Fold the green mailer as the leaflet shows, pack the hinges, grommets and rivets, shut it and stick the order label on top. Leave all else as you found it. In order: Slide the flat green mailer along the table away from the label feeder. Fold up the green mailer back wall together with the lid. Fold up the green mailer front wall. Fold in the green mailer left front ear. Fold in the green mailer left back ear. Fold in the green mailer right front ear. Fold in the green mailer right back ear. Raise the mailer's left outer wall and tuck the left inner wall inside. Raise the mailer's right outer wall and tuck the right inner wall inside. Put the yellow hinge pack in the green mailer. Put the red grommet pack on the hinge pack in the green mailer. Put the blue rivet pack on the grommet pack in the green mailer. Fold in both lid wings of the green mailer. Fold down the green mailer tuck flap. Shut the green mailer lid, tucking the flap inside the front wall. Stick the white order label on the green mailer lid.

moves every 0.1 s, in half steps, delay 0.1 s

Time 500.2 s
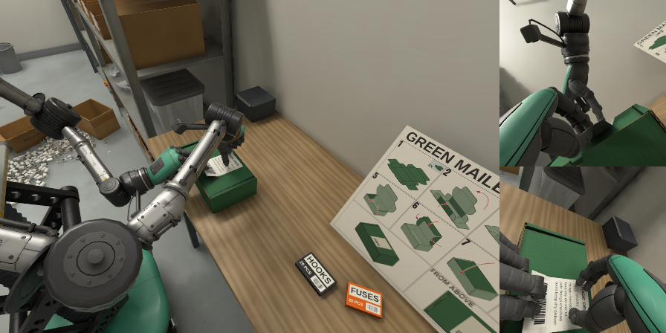C546 R486626384503600500495501600034t515523625i524571626m506571625r490540566l479539560e455578283 L470626372576550542457587476000t515461623i523449625m506450625r490458556l478458551e361611405

R500508498
hold
Ri500501500
Rt500500499
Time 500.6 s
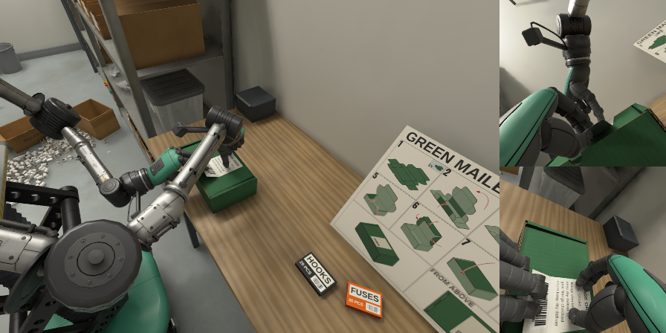C546 R486627384503600500495500600033t515522625i524570625m506571625r490540566l479539560e455578283 L470626372576550542457587476000t515461624i523449625m506450625r490458556l478458551e361611405

Lt499492497i499505498
Rm500501501 Lt499496499i500503499m500502499
Ri500502500 Lt500500501i499500500m500501500
Rm500502501 L498498500t500501500i500499500m500499500
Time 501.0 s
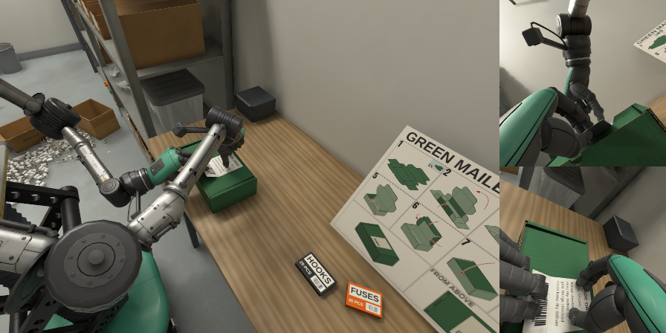C546 R486627384503600501495500600033t515523624i524570625m506571625r490540566l479539560e455578283 L470626372576550542457587476000t515461624i524449625m506449625r490458556l478458551e361611405

Rt500500501i500502501 Lt500502500i500498500m500498500
Lt500502499i500497500m500497500
Lt500503499i500496500m500496500
Rm500502501 Lt499507500i500491500m500491500r500500503l500501503
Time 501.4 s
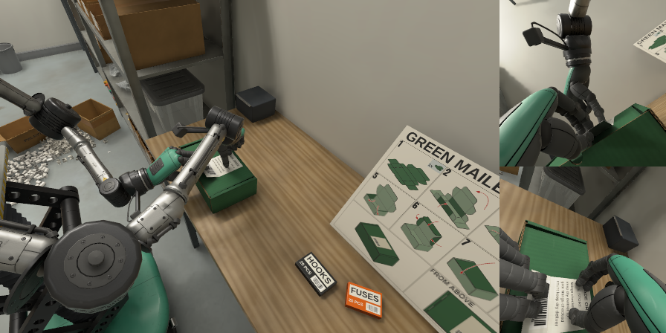C546 R486627384504600501495500600033t515523625i524571625m506571625r490540566l479539560e455578283 L470626372576550542456587476004t516465624i523446625m506446625r490458556l478458551e361611405

Lt499508500m500492500r500501504
Ri501503500 Lt499509500m500494500r500503504l501502506
Lt499509500r500501505l500501504
Rt500499499 Lt498509501i500499500r500501505l500500503
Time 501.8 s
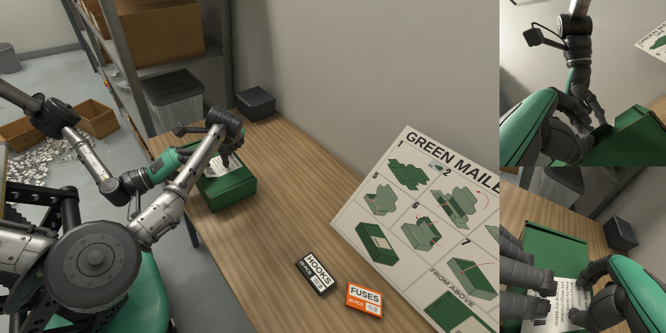C546 R486627384503600500495500600033t515523625i524571625m506571625r490540566l479539560e455578283 L470625372576550542457587476015t516468623i523438625m506438625r490460561l478460556e361611405

Ri500503501m500502501 L498504498r500500504l500500502
Lt498510502
Lr500500502l501500501
Rt500500501 L492506496r500500501l501500501
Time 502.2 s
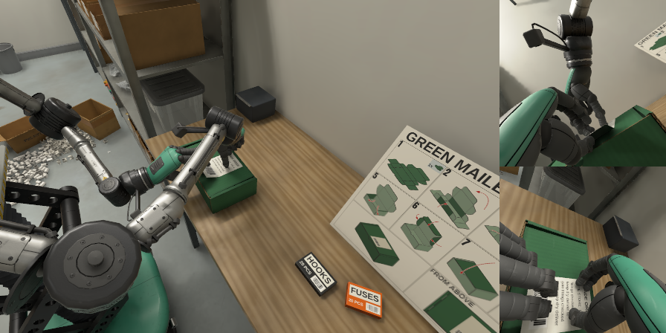C546 R486627384504600501495500600034t515522624i524571625m506571625r490540566l479539560e455578283 L470625372576550542457587476017t515470624i523438625m506438625r490460565l478460558e361611405

L482508490t499509501
L472508484t499508501
Rm500503501 L466508480l500501501
L464506484e486504506
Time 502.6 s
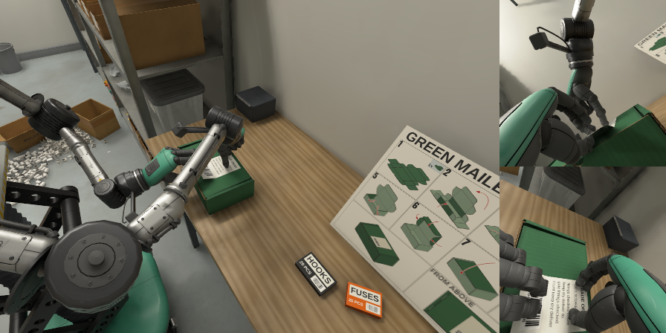C546 R486627384503600501495500600034t515522625i524571625m506571625r490540566l479539560e455578283 L467625370576550542457587476016t514469624i523438625m506438625r490460566l479460559e360611405

L466506496t500511501
R502500500 L462500514t499512502
R502486498 L448490533t498513502
R496476496 L437482555
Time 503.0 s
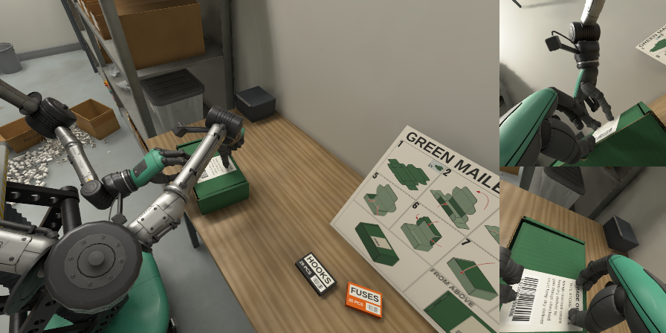C546 R486626383503600500495500600036t515522625i524573626m506573626r490540566l479539560e455578282 L459625371576550542457587476018t517471624i523438625m506438625r490460566l479461560e356612408

R486470492i500499500m500499500 L429476569t497509501
R474480486i500498499m500498499 L423472573t498503500e429472577
R464492480 L425470571t500492499e431462573
R468508480 L435474563t501489499e437462561
